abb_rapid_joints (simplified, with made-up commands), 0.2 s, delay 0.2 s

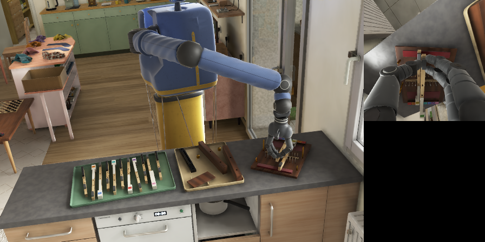R joints 98 -10 -117 67 -68 21 -57, 790 255 111, -7 -1 -100, -69 -72 6, 4, tips 0 -15 176, 15 12 178, -15 12 178. Torso joints 857. Base. Camera 2220 -521 1131, -87 19 -45, 26 96 -8
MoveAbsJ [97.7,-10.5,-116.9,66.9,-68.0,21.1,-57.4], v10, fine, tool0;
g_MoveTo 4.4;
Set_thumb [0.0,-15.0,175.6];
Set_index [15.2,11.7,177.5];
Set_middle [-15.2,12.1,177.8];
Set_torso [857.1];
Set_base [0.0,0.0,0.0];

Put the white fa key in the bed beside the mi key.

MoveAbsJ [98.0,-11.5,-117.6,68.1,-68.4,18.3,-55.4], v30, fine, tool0;
g_MoveTo 0.0;
Set_thumb [0.0,12.5,160.7];
Set_index [15.2,-8.8,167.2];
Set_middle [-15.2,-9.2,167.2];
Set_base [-0.1,0.0,0.0];
